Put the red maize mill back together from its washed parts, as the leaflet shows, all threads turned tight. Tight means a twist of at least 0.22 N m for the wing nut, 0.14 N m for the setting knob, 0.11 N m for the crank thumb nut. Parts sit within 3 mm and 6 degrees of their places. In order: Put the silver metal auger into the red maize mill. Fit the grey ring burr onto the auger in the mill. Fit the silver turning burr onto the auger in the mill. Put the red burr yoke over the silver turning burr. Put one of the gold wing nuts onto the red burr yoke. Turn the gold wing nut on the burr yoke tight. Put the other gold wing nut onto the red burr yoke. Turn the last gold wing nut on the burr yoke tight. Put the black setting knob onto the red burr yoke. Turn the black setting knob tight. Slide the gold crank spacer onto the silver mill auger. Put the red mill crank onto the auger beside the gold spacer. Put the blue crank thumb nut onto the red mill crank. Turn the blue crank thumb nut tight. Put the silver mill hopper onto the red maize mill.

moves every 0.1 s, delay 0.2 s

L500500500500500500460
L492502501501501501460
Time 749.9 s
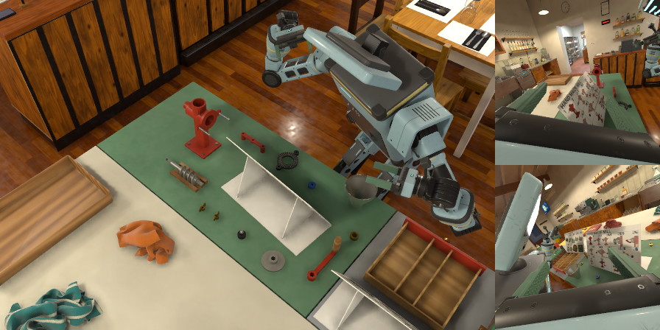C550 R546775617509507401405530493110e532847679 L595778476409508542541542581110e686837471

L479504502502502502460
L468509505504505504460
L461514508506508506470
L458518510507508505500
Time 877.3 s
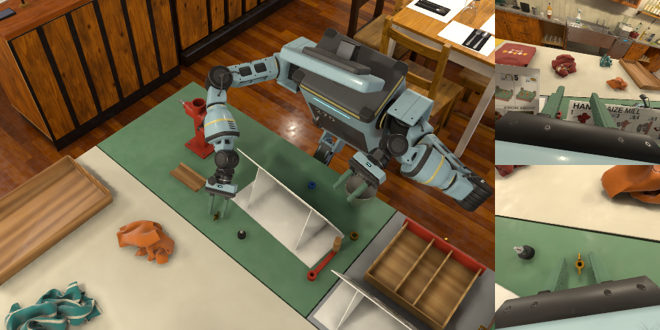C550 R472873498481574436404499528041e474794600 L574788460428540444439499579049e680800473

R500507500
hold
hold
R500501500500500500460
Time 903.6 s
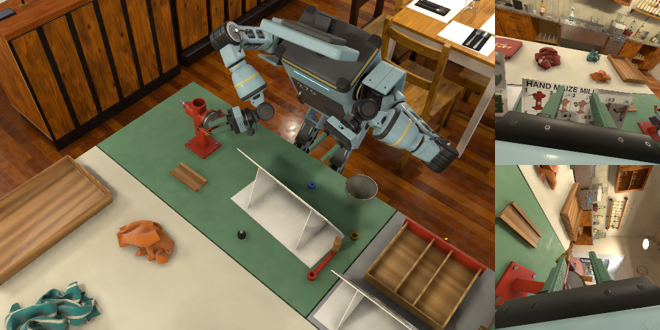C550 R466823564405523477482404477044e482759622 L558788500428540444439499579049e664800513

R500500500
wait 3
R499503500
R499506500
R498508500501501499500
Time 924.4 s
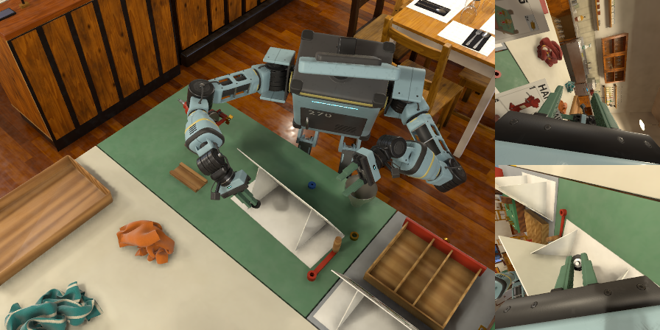C550 R508828482566571475432570521015e459786572 L569788469421516441469406516054e673826508

R509471503525524482500 L447504520516507517500
R509472503526524482500 L450504517513506513500e453520506
R509471504527523483500 L458502513507504508500e462509504
R511469504527521483500 L469500509503501503500
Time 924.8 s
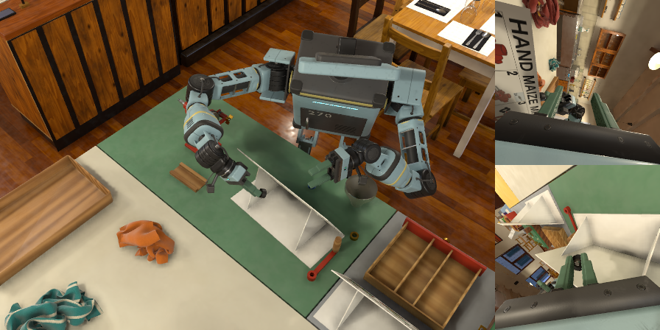C550 R512816483574562475468566568015e459781574 L546790478412507453495400494054e651837509

R512468504528520483500 L484500505
R513466504528519483500
R515467503527517484500e504484503
R517469502523515486500e505483501
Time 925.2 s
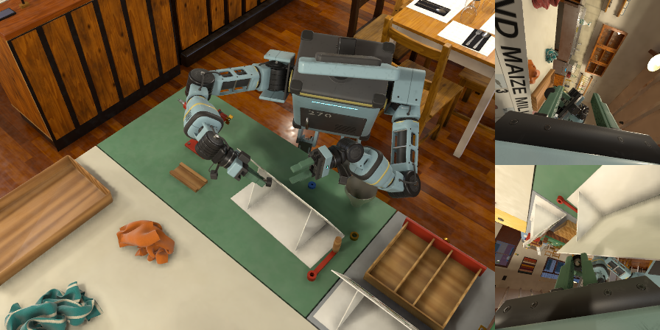C550 R517801485581552475507534594015e459776575 L537790480412506454498400491054e643838510

R519479499515509491500 L500500500
R520491497507503496500
R513497497
hold
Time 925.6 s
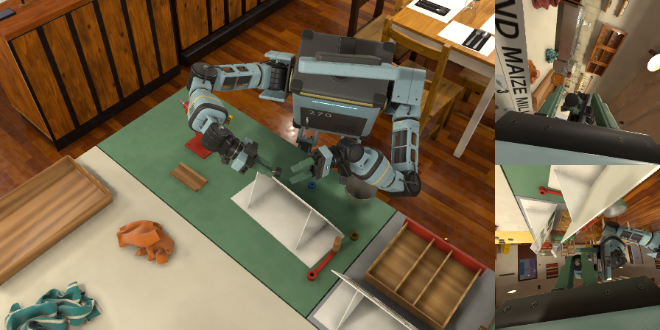C550 R525792485585547475524509597015e462770574 L537791480412506454498400491054e643838510

hold
hold
L495500501
R501501500500501500500 L491501502
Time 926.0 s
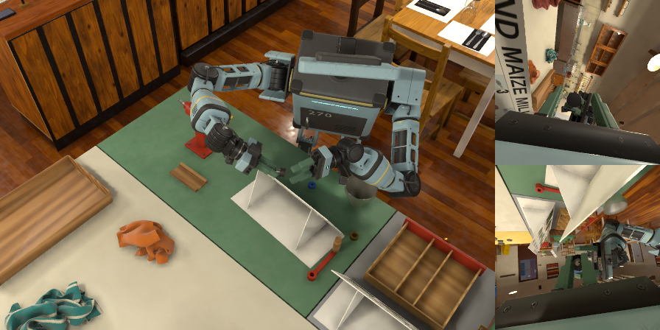C550 R526792485585547475524508597015e462770574 L537790480412506454498400491054e643837510

R500501500 L487501503
L486501503
L485500504
L486501503500500499500
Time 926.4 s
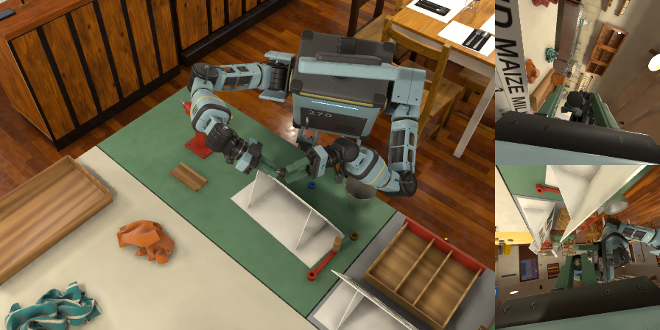C550 R526792485585547474525508596015e462770574 L532791481412506454498400491054e639838511

L492500503
L498500501
hold
L500500500500500500460
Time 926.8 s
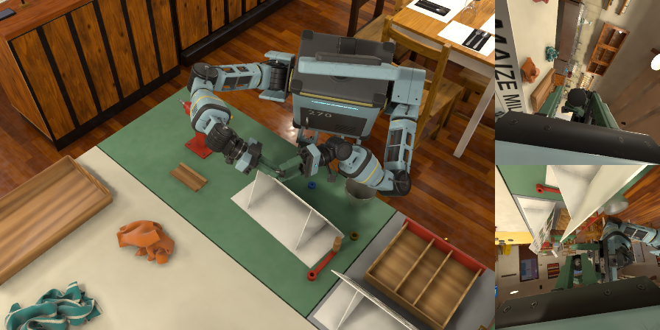C550 R526792485585547474525508596015e462770574 L528791482412507454497400491054e635837511

L500500500500500500460
L500500500500500500460
R500500500 L500500500500500501468
Le503498498
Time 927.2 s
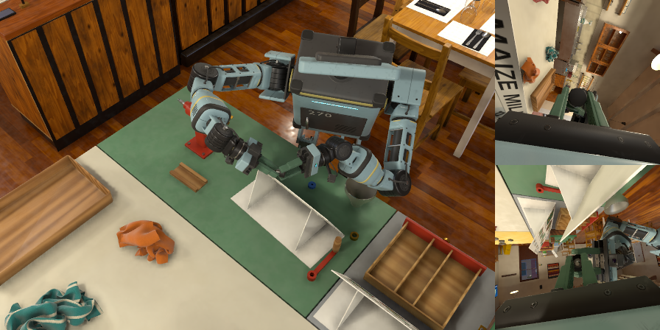C550 R526792485585547474525508596015e462770574 L528791482412507454497400491030e635837511

L500499500
hold
hold
hold
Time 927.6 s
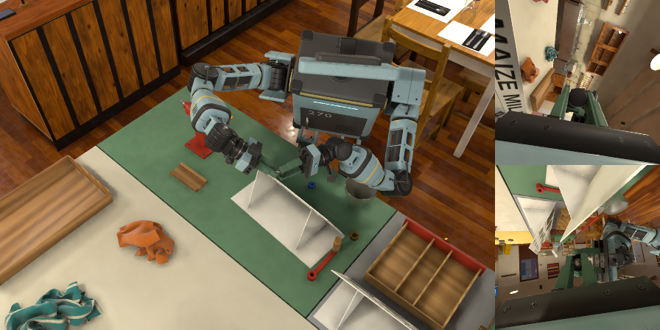C550 R526792485585547474525509596015e462770574 L528791482412506454497400491030e636837511

hold
R500500500500500500521
hold
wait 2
R494499502499498500500
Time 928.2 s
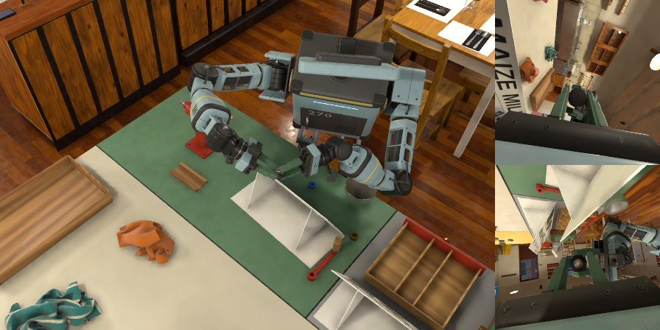C550 R526792485585547474525509596036e462770574 L528791482412506454498400491030e636837511

R483496507497496500500
R479493515490492501500
R484492524481484501500
R491492528474480502500
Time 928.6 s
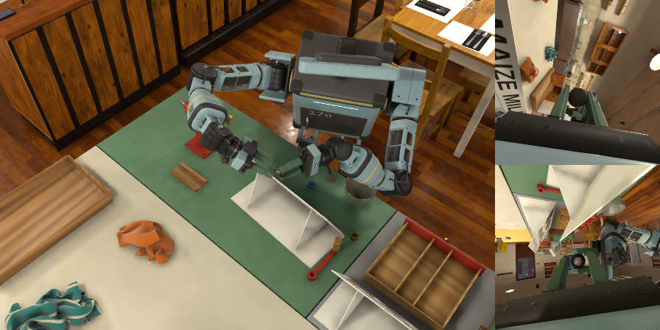C550 R520790488586545476519516597036e460772577 L528791482412506454498400491030e636837511

R496492528469481504500
R499493528466484506500e488506522 L505500499
R500493526465487508500 L514499499500501500500
R499493523465490510514 L513496505501503499500
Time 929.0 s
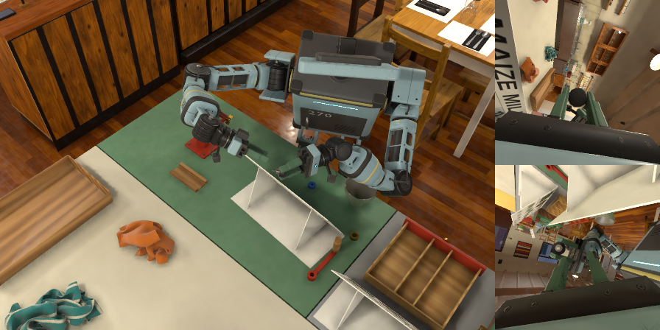C550 R518787500589541481491558581036e454777585 L529791482412506454498400491030e636837511

R496493520465493513500 L503492516502507499500
R492493518465497516500 L490488529503513498500
R489493515467499518500 L481485541506519497500
R487493511469501520500 L478484546507521496500
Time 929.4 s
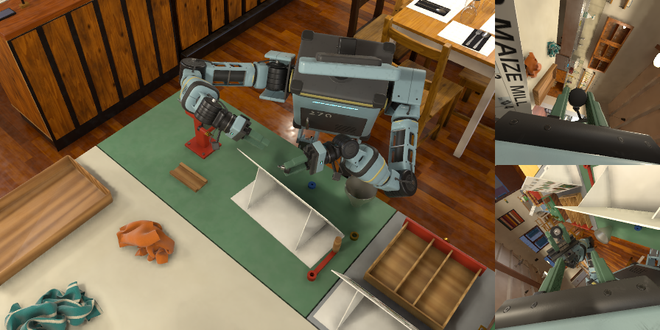C550 R516784509583545467468587539050e449780599 L530788489407509464495401489030e639834509

R484492506471503522500 L478485544507521496500e484474494
R480492502473505525500 L481487539506519496500
R477493498475507527500e497509516 L485488531505514497500
R476495496477509529500 L490492520503508498500
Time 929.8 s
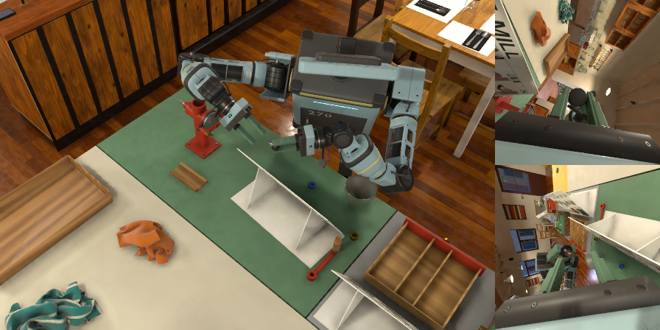C550 R509780513564550442439579502050e447783610 L521781508402517495484403482030e632824507

R475499494479510530500
R477503493482511531500 L500500501
R481512492485513531500
R485517492487514531500
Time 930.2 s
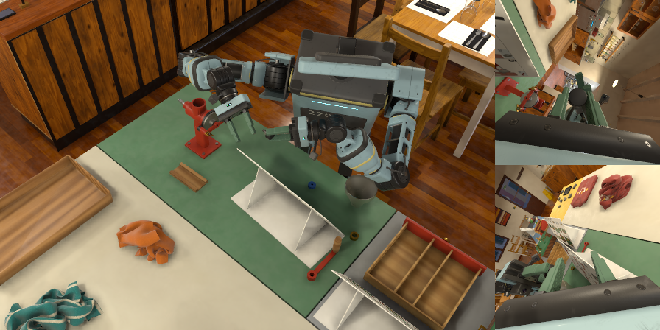C550 R498780510530550419410543492050e446785615 L518779513402519502481404480030e628821507

R487519492490514530500
R491513494493511522500
R496505497496505510500
hold
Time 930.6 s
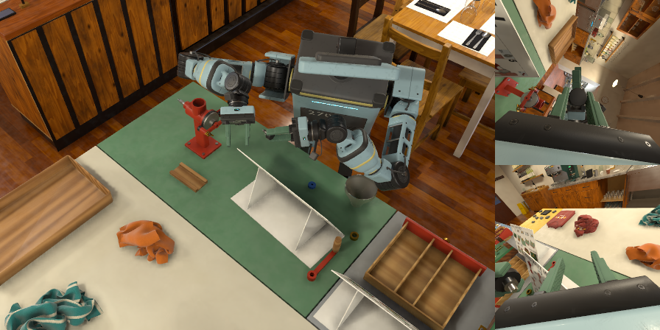C550 R493787507495542409400502507050e447785612 L518779513402519502481404480030e628821507

hold
hold
B498499500
B494495500
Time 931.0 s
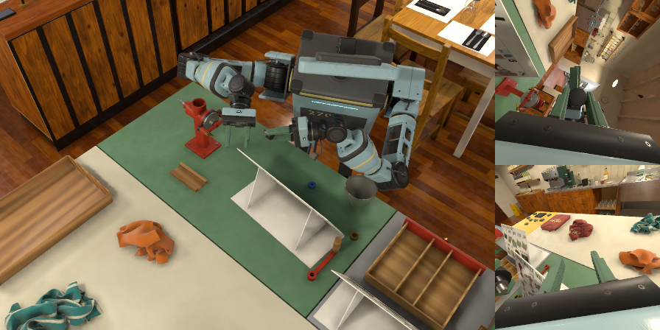C550 R493787507493540409400500508050e446785612 L518779513402519502481404480030e628821507

B488489500
B482482500
L498499503 B476477499
B471473499
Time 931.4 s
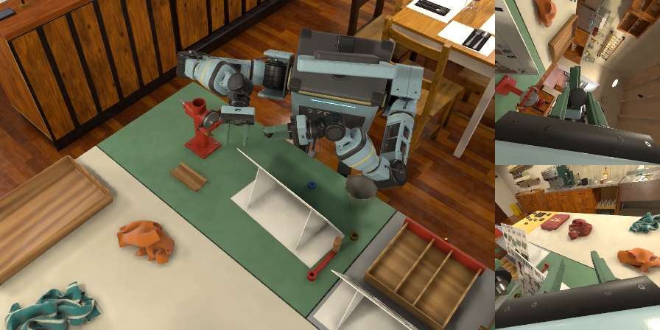C550 R490787513493541409400500508050e443785618 L516779518402518502482404480030e625821512

B468470500
B465467500
B463466499
B462465499
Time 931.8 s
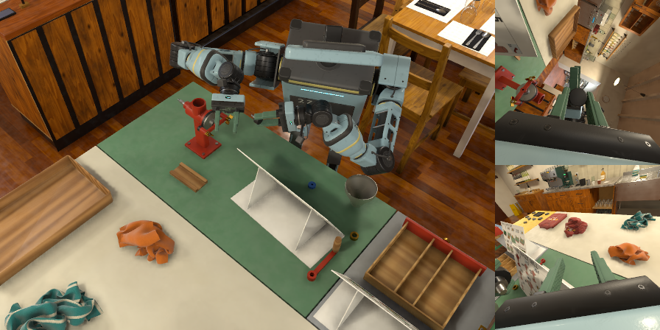C550 R480787530493541409400500508050e434785635 L506779535402518502482404480030e616821529

B463466500
B465467500
B468470500
B471473499
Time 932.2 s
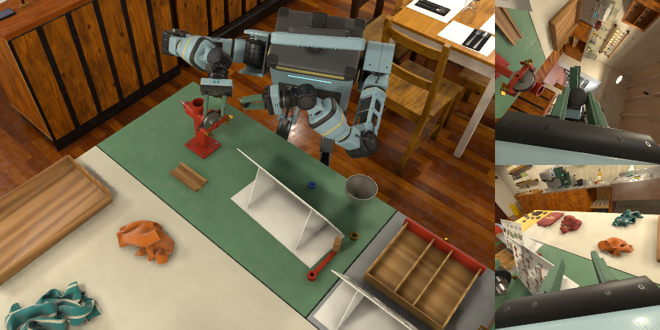C550 R470787550493540409400500508050e424785655 L495779556402519502481404480030e605821549

B476477499
B481482500
B487488500
B493494500
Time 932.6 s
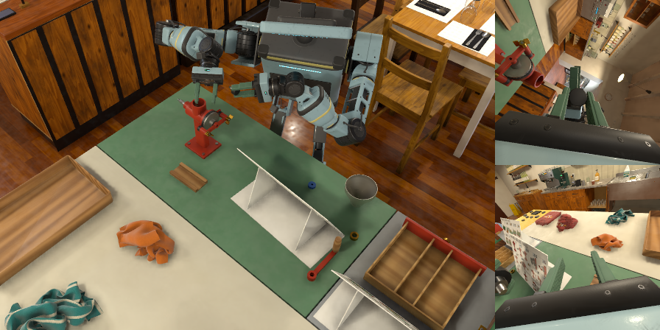C550 R462787564493540409400500508050e416785668 L487779569402519502481404480030e598821562

hold
hold
hold
hold
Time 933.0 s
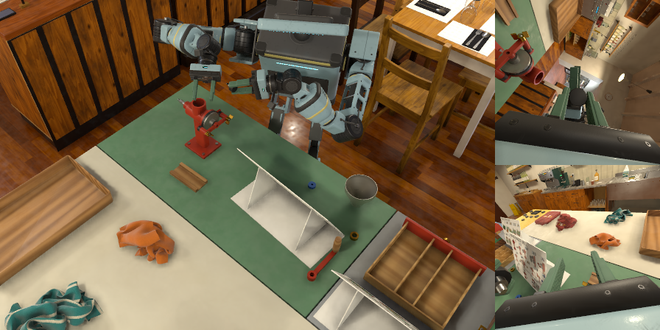C550 R461787565493541409400500508050e415785670 L487779571402518502481404480030e597821564

hold
hold
hold
L500514499
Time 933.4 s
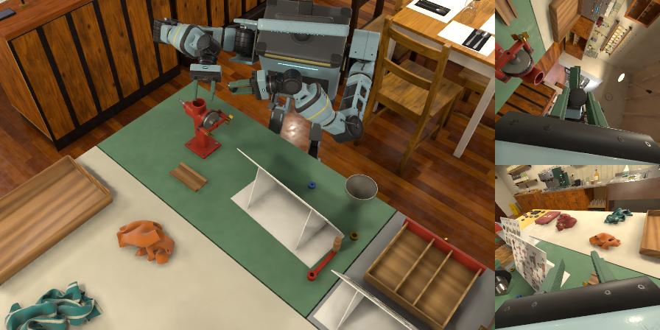C550 R461787565492541409400500508050e415785670 L487779571402519502481404480030e597821564

L500529499
L501542498
L501550498
L501554498e517535513
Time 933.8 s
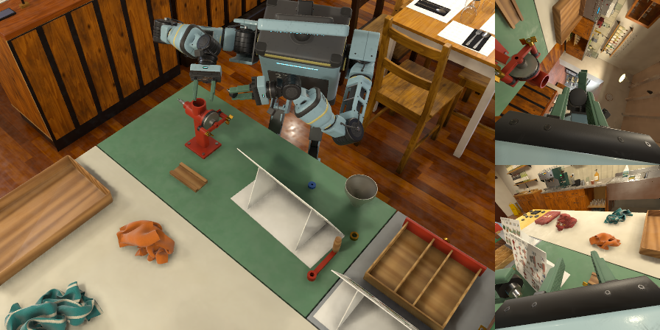C550 R461787565492541409400500508050e415785670 L487790570402519502481404480030e599830566

L501554499501499500500e517532514
L500553499e516531515
L499551500e513528515
L496542502e508521513
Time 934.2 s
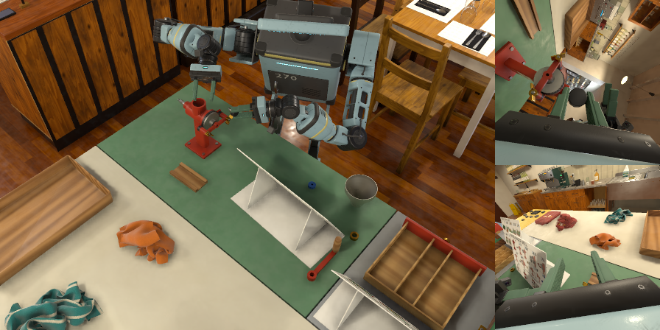C550 R461787565493541409400500508050e415785670 L487814570402518502482404479030e606844572

L494532504e503515511
L491518508e495510509
L488507511e490506507
L491501507
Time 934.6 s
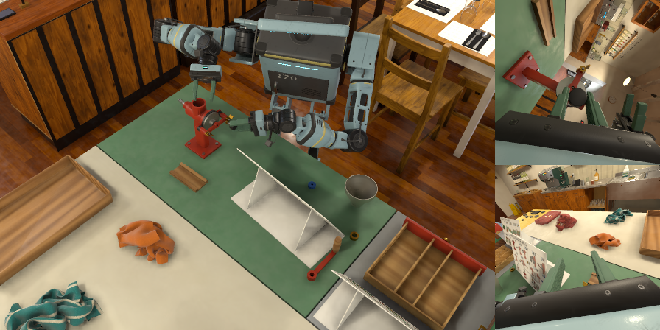C550 R461787565492541409400500508050e415785670 L485828572402518502482404479030e608852577

L497500502
hold
hold
L494502495
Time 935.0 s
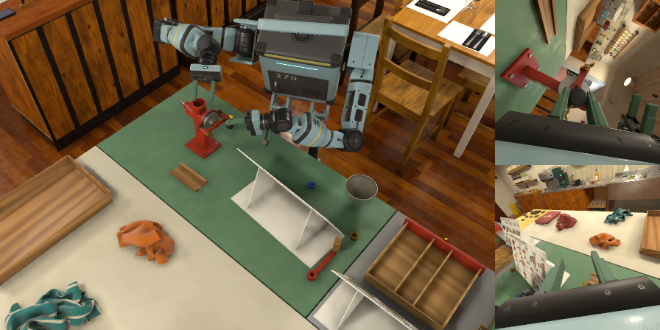C550 R461787565492541409400500508050e415785670 L483829574402519502481404479030e605852578

L487505490
L486505488499499500500
L488504489
L494503494500500500500
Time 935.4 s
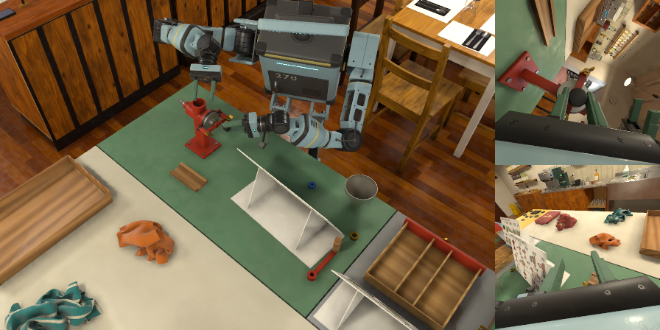C550 R461787565492541409400500508050e415785670 L478830571402519502481404480030e602851578

L498501498
hold
hold
hold
hold
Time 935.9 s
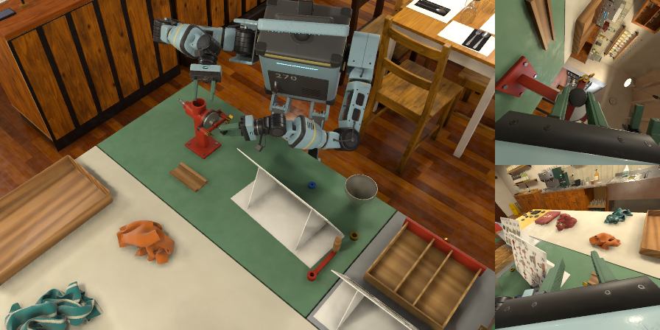C550 R461787565492541409400500508050e415785670 L477831569402519502481404480030e601850578

L500500501500500499500
L498500502
L496500503
L496501503
L497501504
L496500504
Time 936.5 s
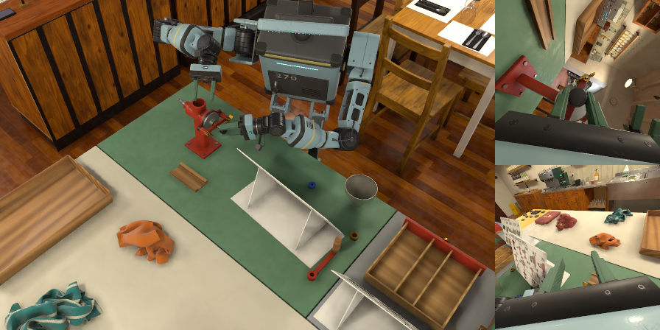C550 R461787565492541409400500508050e415785670 L476831570402519502481404480030e600850578

L495500504
L496500503
L500500500
hold
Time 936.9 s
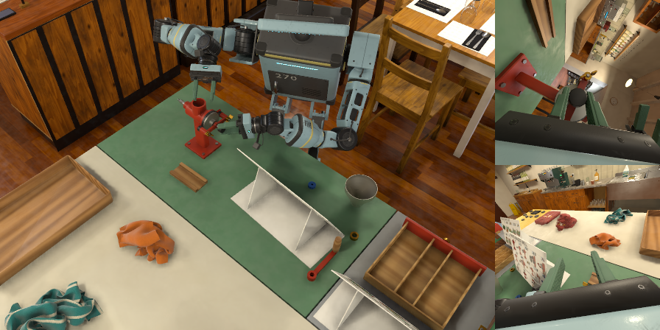C550 R461787565492541409400500508050e415785670 L474831571402519502481404480030e598850579

hold
hold
hold
hold
L499500500500500500510
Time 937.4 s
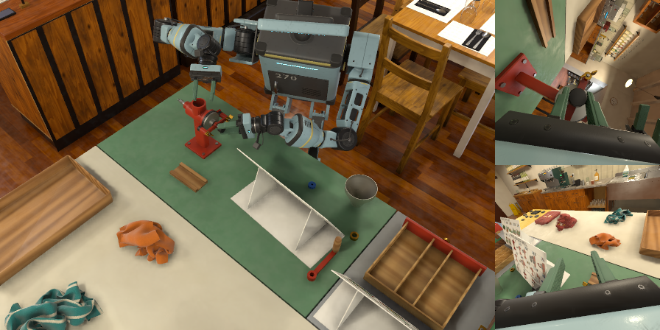C550 R461787565492541409400500508050e415785670 L474831571402519502481404480030e598850579

L499500499500500500505
L501500500
L507498504
L513496508
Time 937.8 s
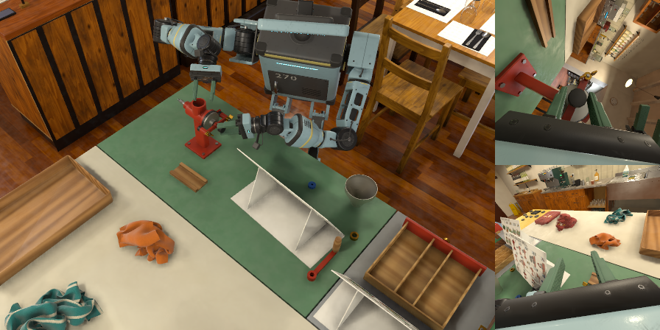C550 R461787565492541409400500508050e415785670 L474831571402519502481404480035e598850579

L510493507
L501493501
L489499489
L480505479
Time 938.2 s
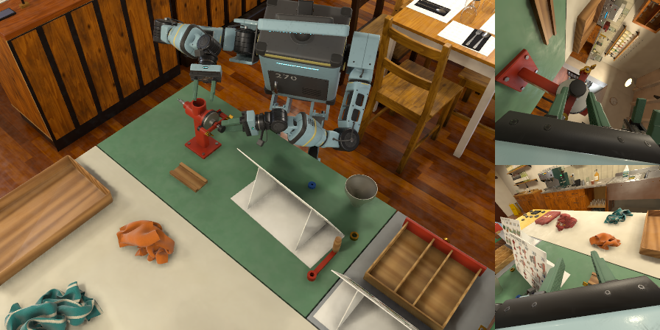C550 R461787565492541409400500508050e415785670 L478829574402520502480404480036e600851579

L484509484
L496510496
L510506512e510509504
L520496521
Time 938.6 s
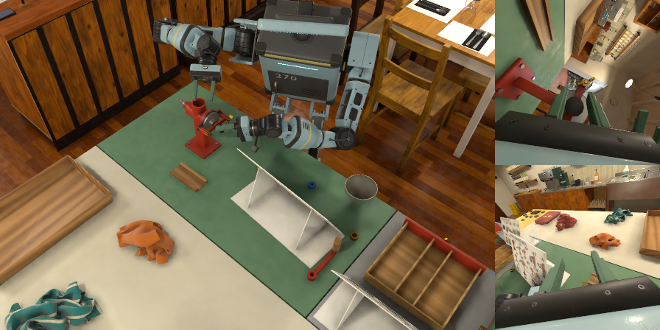C550 R461787565492541409400500508050e415785670 L472833568402520502480404480035e597850579

L515492516
L503490504
L489495489
L481504479
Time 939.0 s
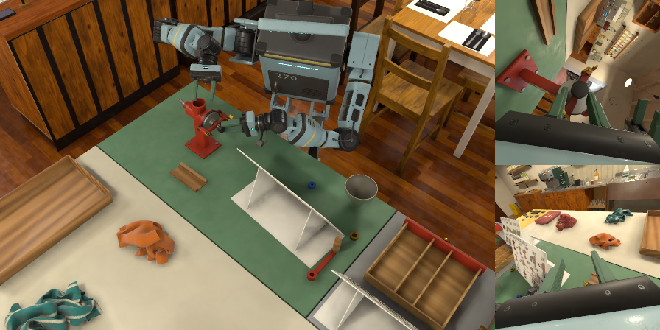C550 R461787565492541409400500508050e415785670 L477829574402519501481404480036e600852580

L485508484
L497510496
L511506511e510509504
L519496521e515511504
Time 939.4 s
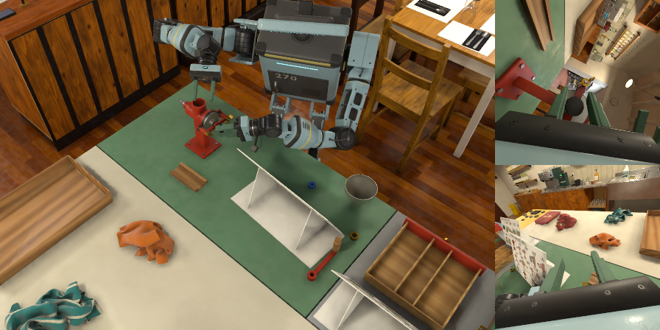C550 R461787565492541409400500508050e415785670 L472833568402520502480404480035e597850579

L515492516
L503490504
L489495489
L481504480
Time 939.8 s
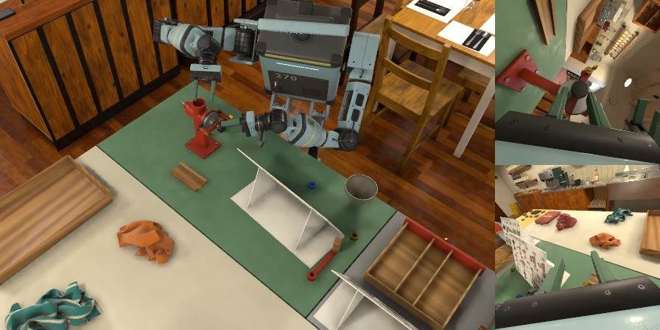C550 R461787565492541409400500508050e415785670 L477829574402519501481404480036e600852579

L485508484
L496510496
L510506511
L520496521e515512505
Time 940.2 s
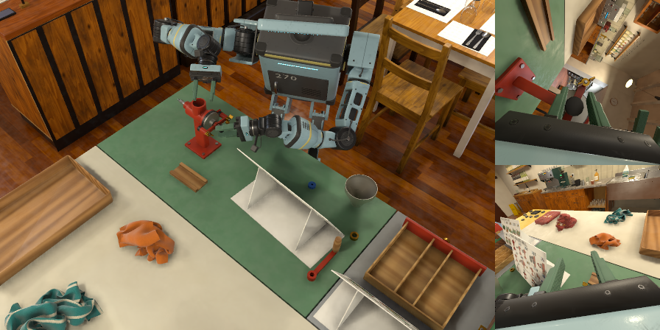C550 R461787565492541409400500508050e415785670 L472833568402520502480404480035e597849579

L515492516
L503490504
L489495489
L481504480
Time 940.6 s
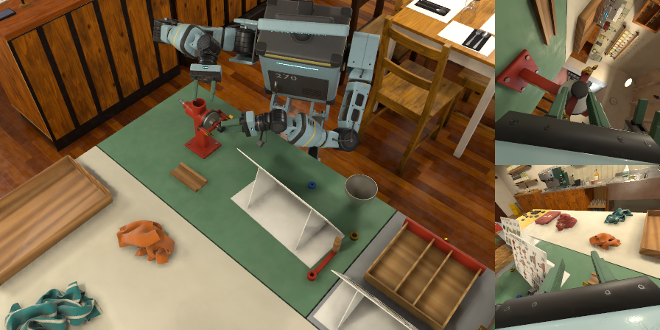C550 R461787565492541409400500508050e415785670 L477829574402519501481404480036e600852579

L485508484
L496510496
L510506511
L520496521e515512505
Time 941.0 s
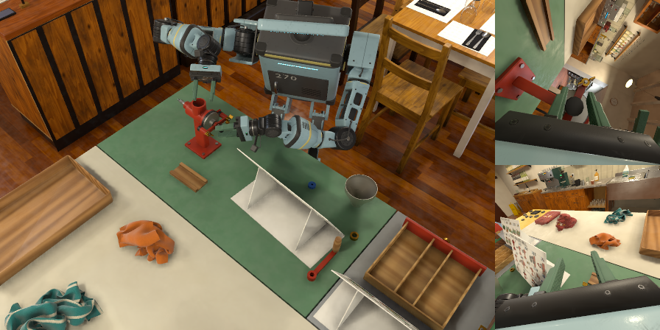C550 R461787565492541409400500508050e415785670 L472833569402520502480404480035e597849579

L515492516
L503490504
L490495489
L481504480
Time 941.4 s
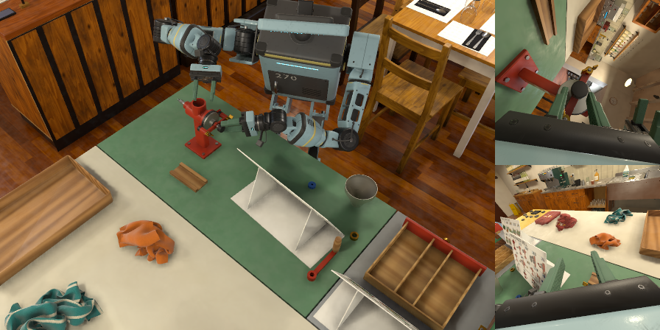C550 R461787565492541409400500508050e415785670 L477829574402519501481404480036e600852580

L485508484
L496510496
L510506511e510510504
L520496521e515512505
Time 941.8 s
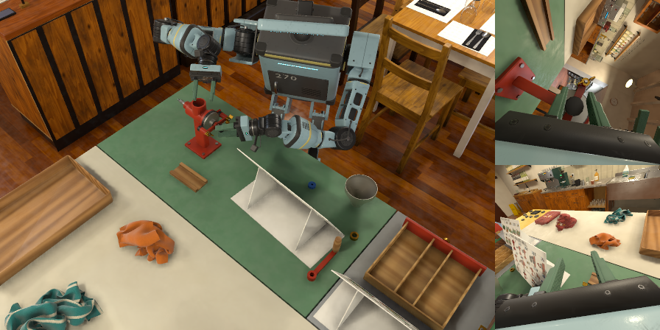C550 R461787565492541409400500508050e415785670 L472833569402520502480404480035e597850579

L515492516e509506503
L503490504e499497498
L489495489e491490494
L481504479e487487493
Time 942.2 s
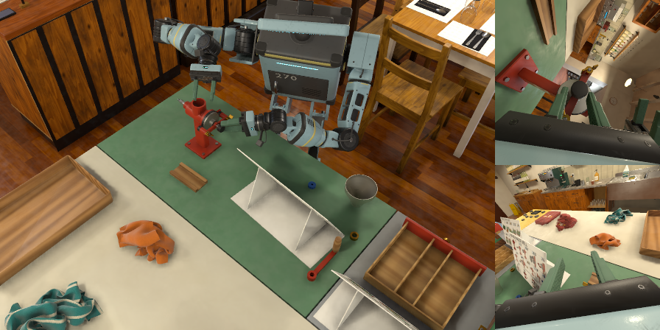C550 R461787565492540409400500508050e415785670 L477829574402519501481404480036e600852580

L485508484e492493497
L497510496
L511506511
L519496521
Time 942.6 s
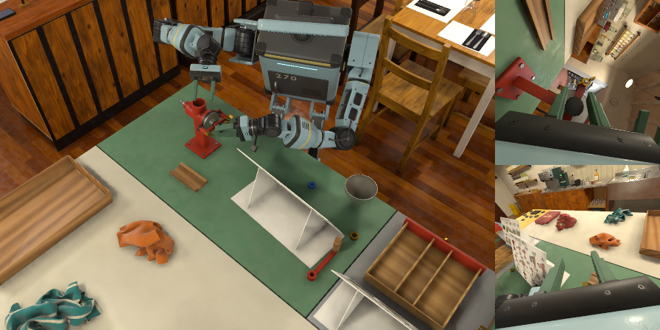C550 R461787565492541409400500508050e415785670 L472833569402520502480404480035e597849578

L515492516
L503490504
L489495489
L481504479e488485492
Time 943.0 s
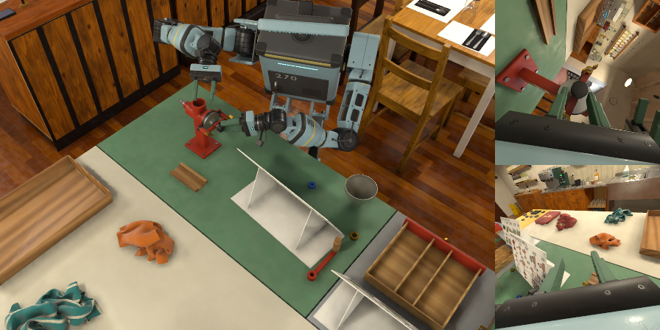C550 R461787565492541409400500508050e415785670 L477829574402519501481404480035e600852580

L485508484e493491496
L497510496e501502502
L511506511e509511506
L519496521e513514507
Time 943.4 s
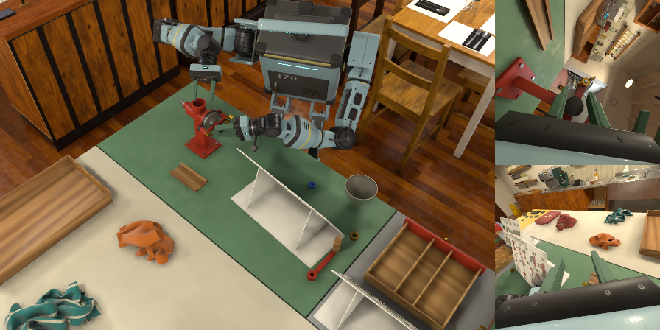C550 R461787565492541409400500508050e415785670 L472833569402520502480404480035e597849579

L515492516e508507503
L503490504e499497497
L490495489e492489493
L481504480
